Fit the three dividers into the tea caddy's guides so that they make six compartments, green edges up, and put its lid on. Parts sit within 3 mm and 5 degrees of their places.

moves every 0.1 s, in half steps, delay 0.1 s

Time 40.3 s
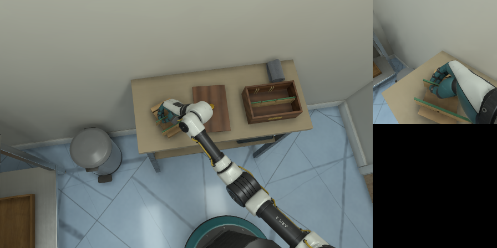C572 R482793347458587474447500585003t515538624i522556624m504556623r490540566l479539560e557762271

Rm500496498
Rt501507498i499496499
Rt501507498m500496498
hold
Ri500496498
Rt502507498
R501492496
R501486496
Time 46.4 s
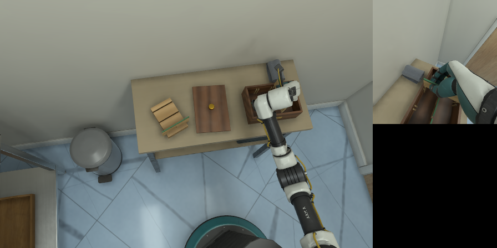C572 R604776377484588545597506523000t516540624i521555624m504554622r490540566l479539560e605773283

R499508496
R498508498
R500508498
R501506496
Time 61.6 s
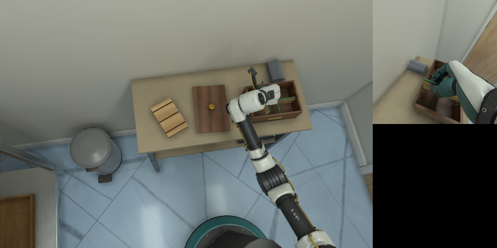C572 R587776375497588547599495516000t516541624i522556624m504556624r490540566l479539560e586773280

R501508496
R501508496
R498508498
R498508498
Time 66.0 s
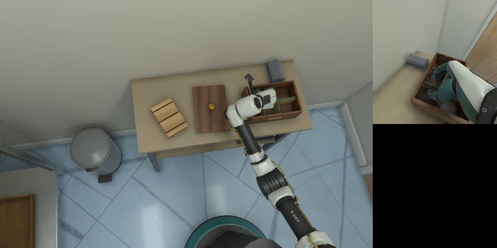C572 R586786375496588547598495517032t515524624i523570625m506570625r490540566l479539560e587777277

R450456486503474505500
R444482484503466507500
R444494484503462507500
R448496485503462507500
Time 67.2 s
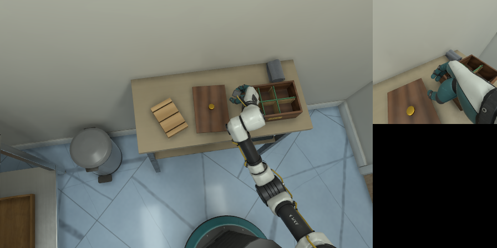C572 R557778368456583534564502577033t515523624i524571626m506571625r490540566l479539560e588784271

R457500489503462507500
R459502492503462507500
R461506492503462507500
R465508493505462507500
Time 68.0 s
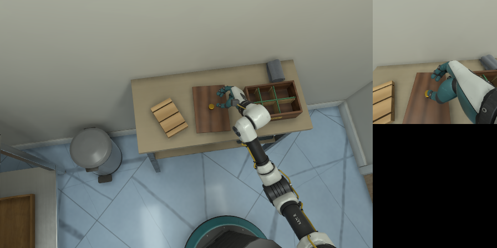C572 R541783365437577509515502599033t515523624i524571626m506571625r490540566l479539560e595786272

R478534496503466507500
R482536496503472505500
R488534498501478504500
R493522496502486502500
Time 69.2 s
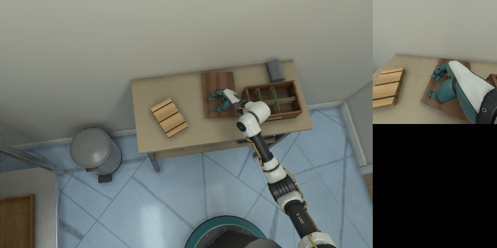C572 R536793364434574493489500599033t515523624i524571626m506571625r490540566l479539560e600786273

R504484501500526500500
R506484501500534500500
R505486503500538500500
R507488506502538500500
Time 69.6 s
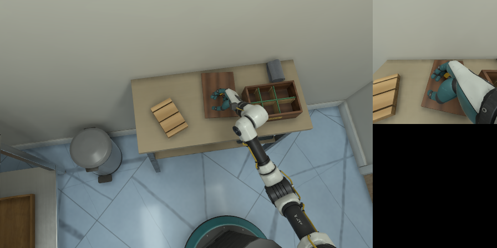C572 R537790365433574505508500600033t515523624i524571626m506571625r490540566l479539560e598788270

R506490509502538500500
R508492510500540500500
R510492512500540500500
R510494512500540500500
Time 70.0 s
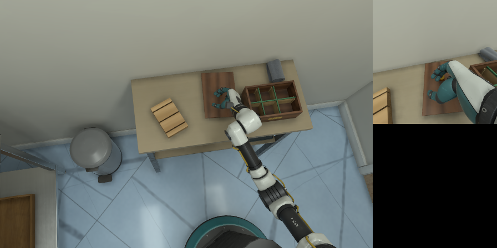C572 R539789368437574523534500594033t515523624i524571626m506571625r490540566l479539560e591789267

R510496512500538500500
R510496512500538500500
R509498514500540498500
R509498514500540498500
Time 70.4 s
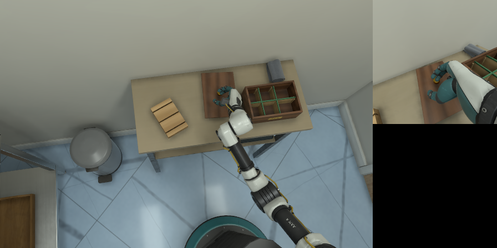C572 R542789372445574539558500581033t515523624i524571626m506571625r490540566l479539560e584788266

R508500512500540500500
R506500509500540500500
R506502509500540500500
R504504509500538500500
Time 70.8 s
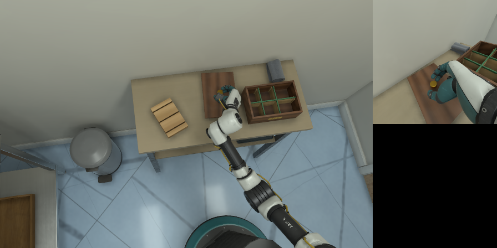C572 R544790376458574552578500563033t515523624i524571626m506571625r490540566l479539560e577785266

R505506507502536498500
R503506505502532498500
R502508500500526500500
R500506500500520500500
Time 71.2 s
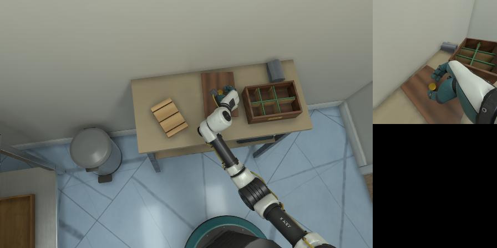C572 R545792378472574561591500542033t515523624i524571626m506571625r490540566l479539560e571779268

hold
R500498498500504500500
hold
hold
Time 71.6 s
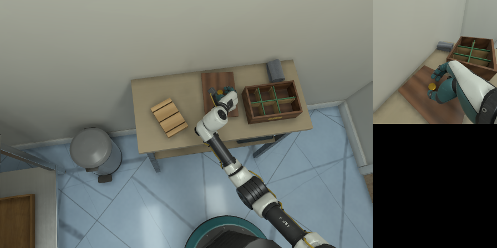C572 R546793378476574562593500536033t515523624i524571626m506571625r490540566l479539560e568777269

hold
R500512502
R500528508
R501536506
R500528502
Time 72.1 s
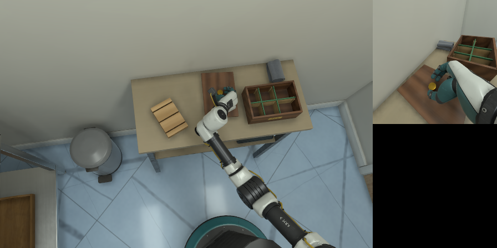C572 R546796379476574562593500536033t515523624i524571626m506571625r490540566l479539560e569776269

R501516496
hold
hold
hold
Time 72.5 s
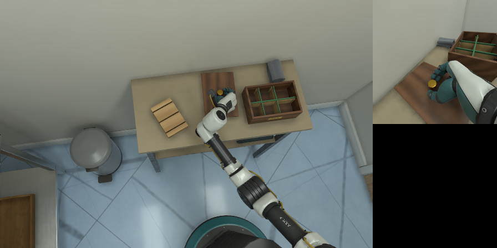C572 R546800380476574563593500536033t515523624i524571626m506570625r490540566l479539560e569777269

Rt500505500i500494500m500496500
hold
Rt500505500i500494500m500496500
R498496498t500504500i500494500m500496500
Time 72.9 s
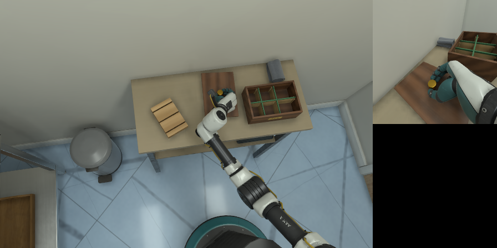C572 R546800380476574562593500536024t515527624i524566626m506567625r490540566l479539560e569777269

Rt500504500i500499500m500496500
Rt500499500m500495500
Rt501501500i500496499m500499500
Rt501509498i499491498m500497499r500500498l500500498
Rt502518495i498488497m500494497r500500497
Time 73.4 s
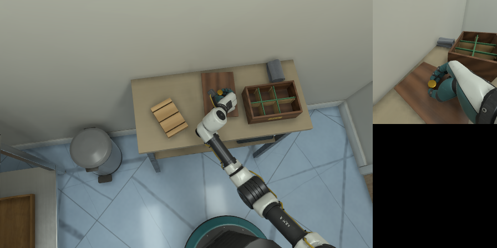C572 R546800380476574562593500536021t515528625i524564626m506564625r490540566l479539560e569777269

Rt502522493i498487496m500491496l500500497
Rr500500497
Rt502521493i498486496r500500497l501500498
Rm499491496r500500497l501501498
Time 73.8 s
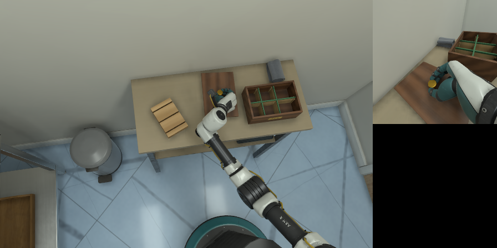C572 R546800380476574562593500536018t515530624i524563626m507563625r490540563l479540557e569777269

Rr500500497l501501498
Rr500500497l500500498
Rl500500498
R500492498m500491497r500501497l500500498
R500486498
R500472498l500501498
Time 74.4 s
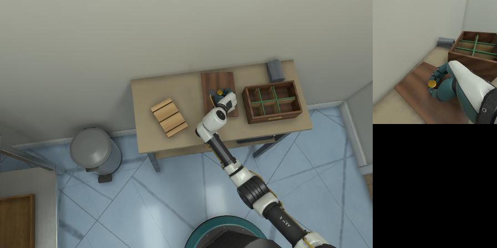C572 R546800380476574562593500536018t515530624i525562626m506563625r491541558l479540553e569777269

R500454498
R501444496t504522493r499501499
R501444494
R501456496
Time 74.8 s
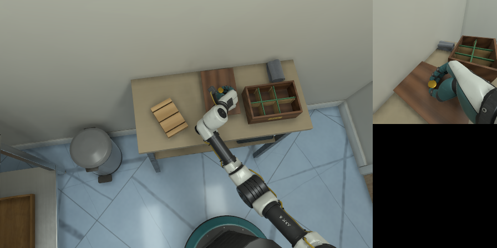C572 R546793380476574562593500536018t513530624i525562626m506563625r490542556l479541551e568776270

R498472498
hold
hold
Rt505522493i497487495r500501499l500501500
R501490494
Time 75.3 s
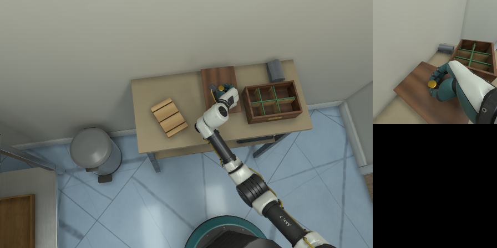C572 R545789380476574562593500536018t513530624i525562626m506563625r490542556l478541551e568774271

R500472490498496500500
R499450485494490501500
R508432481493480503500
R521430480493472503500
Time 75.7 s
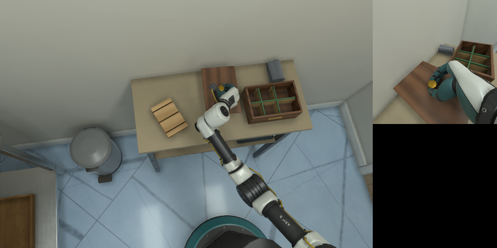C572 R545785379474576560592501539018t514529624i524562626m506563625r490543556l478542551e568774271

R539448481495466503500
R548466487499464504500
R553484491499462504500
R550488494500462502500
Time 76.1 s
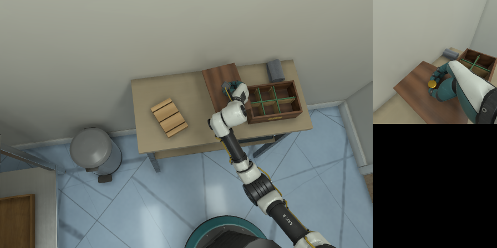C572 R551775375460577551582505557018t514529624i524562626m506563625r490543556l478542551e577779272

R546490497498462500500
R543494499498462500500
R542494503500462500500
R544494505502462500500
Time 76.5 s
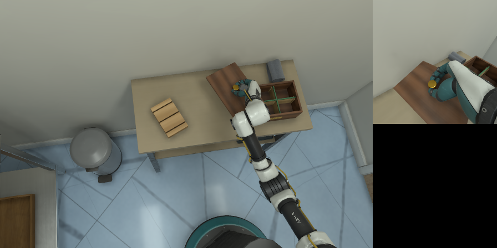C572 R560775375448577537564506577018t514529624i524562626m506563625r490543556l478542551e593782275

R543492509502462502500t505522492
R543492511502462502500
R542490515502462500500
R543490517500462500500
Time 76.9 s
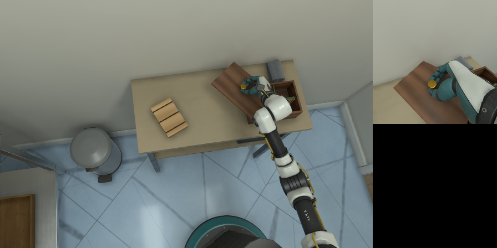C572 R568774376439576523541505591018t515529624i524562626m506563625r490543556l478542551e612780278

R545486518500462500500
R548486516500462500500
R549486510500462500500
R552490505500462502500
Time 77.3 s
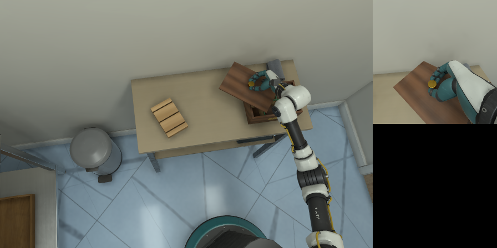C572 R576774379436576506516505599018t515530624i524562626m506563625r490543556l478542551e625771281

R555494493500462502500
R559498483500462502500
R561498472500462500500
R564494466502462500500
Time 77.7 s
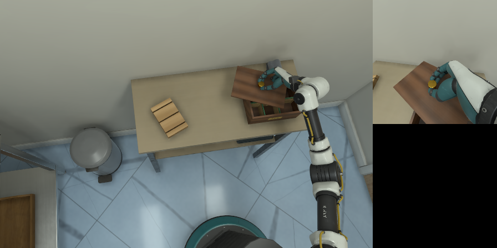C572 R587774378436576488489506599018t515530624i524562626m506563625r490543556l478542551e634763283

R563494462502464502500
R557498463502468502500
R539512471502478502500
R520524482
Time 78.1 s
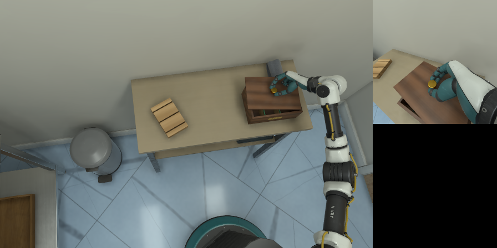C572 R599774372440576474465505594018t515530624i524562626m506563625r490543556l478542551e642756283

R506520489500496500500
hold
hold
hold
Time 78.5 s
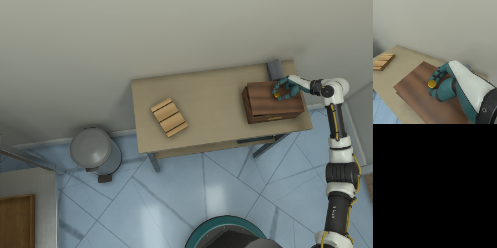C572 R602778370441575471460504592018t515530624i524562626m506563625r490543556l478542551e643756282

hold
hold
R499496494506492499500
R499498494510486500500
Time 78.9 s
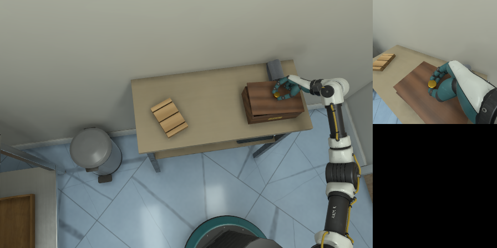C572 R602778370441575471460504592018t515530624i524562626m506563625r490543556l478542551e643756282

R499498494508488500500
R499496494
hold
hold
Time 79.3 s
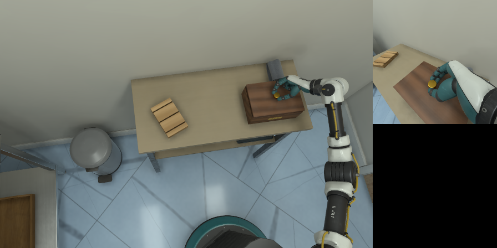C572 R602779369443577470454500589018t515530624i524562626m506562625r490543556l478542551e642756283

hold
hold
R501494496502500500500t503522493
R499496496
R501500494
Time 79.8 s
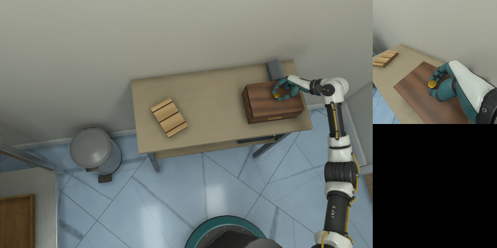C572 R602779369443577471454500589018t515529624i524562626m506562625r490543556l478542551e642756283

R499504494
R501504494
R499504496
R499504496
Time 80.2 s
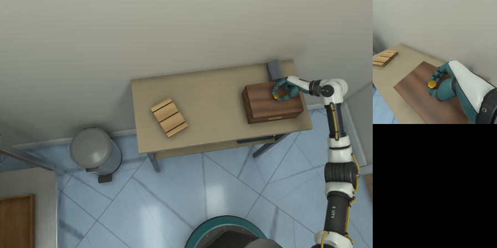C572 R602780369443577471454500589018t515529624i524562626m506562625r490543556l478542551e643756282

R499504496
R501504496
hold
hold
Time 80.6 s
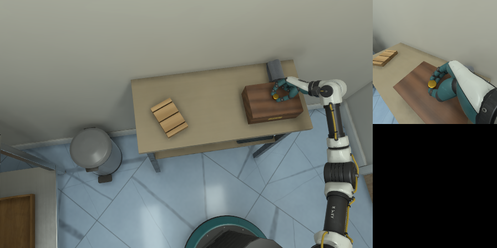C572 R602782369443577471454499589018t515529624i524562626m506562625r490543556l478542551e642757282

R499500494t502517495i498490497m500494497
Rt501506499i499497499m500498499
Rt500499500i500501500m500501500
Rt500496500i500503500m500503500
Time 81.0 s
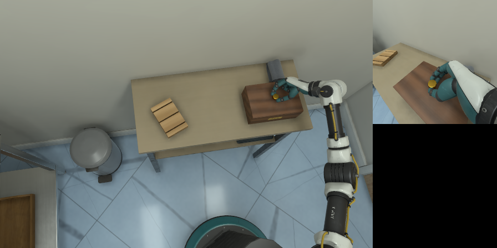C572 R602782369443577471454499589019t515529624i524564626m506563625r490543556l478542551e642757282

Rt500495500i500504500m500505500
R499498496t500493499i499508499m500508500r500500503l501498503
Rt500496500i500506499m500509501r500499503l500499503
Ri500503499m500509501r500498507l500499504
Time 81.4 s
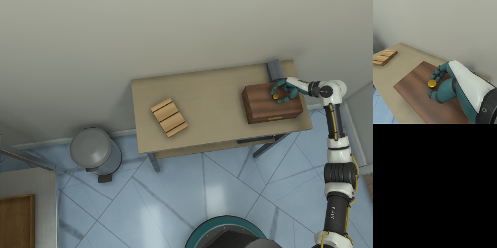C572 R602782369443577471454499589031t515523624i524570626m507568624r490542557l478541553e642757282

Rt500501500r500499503l500499502
Rt500501500i500499500m499505501r500500502l501498504
Rr500500502
Rm499503501l501499503
Rm500502502r500500502
Rr500500502l500500502
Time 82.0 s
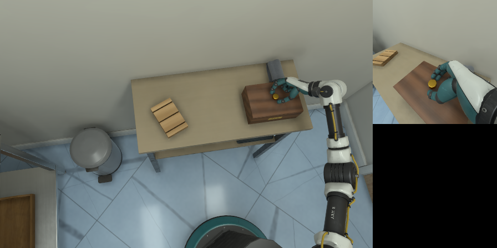C572 R602782369443577471454499589034t515523624i524571625m506573625r490541564l479539559e642757282

R499488496m500501502r500500502
R495468495
R484446490500500502500m500499500r500499501
R465432483499500506500m500497499
R444436472496500509500m500497499
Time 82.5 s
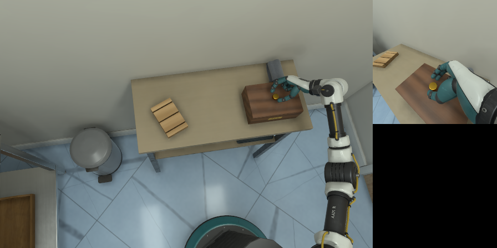C572 R601777369443577471454499589035t515523624i524571625m506574626r490541566l478539560e643756282

R429450469491500514500
R421462467490500518500
R415468466490498520500
R417468467490498518500
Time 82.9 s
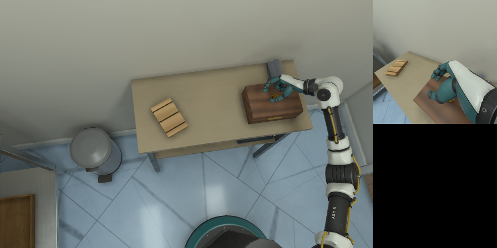C572 R588767364436570468454500589033t515523624i524571625m506571625r490540566l478539560e643757281

R419470467490500518500
R430472471493500515500
R444478474494500511500
R464484484
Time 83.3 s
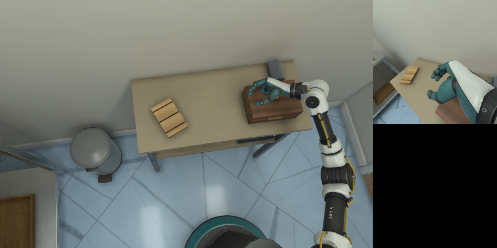C572 R572762358429560463454500589033t515523624i524571625m506571625r490540566l478539560e641761281

R484490490
hold
hold
hold
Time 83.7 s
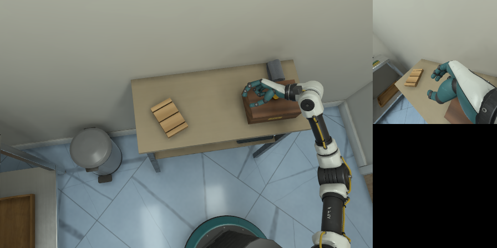C572 R567760356428558462454500589033t515523624i524571625m506571625r490540566l478539560e639762281

hold
hold
hold
hold
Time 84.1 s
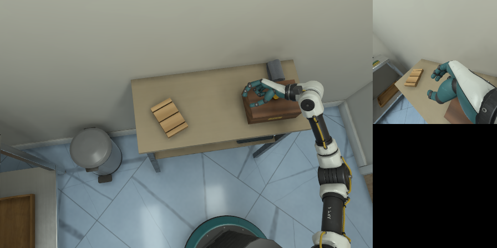C572 R567760356428558462454500589033t515523624i524571625m506571625r490540566l478539560e639762281

hold
hold
hold
hold
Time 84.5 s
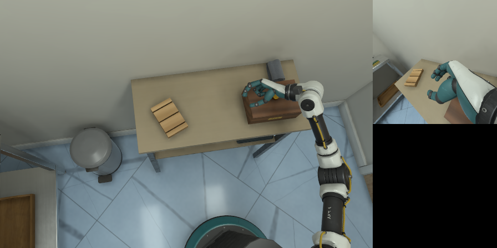C572 R567760356428558462454500589033t515523624i524571625m506571625r490540566l478539560e639762281

done
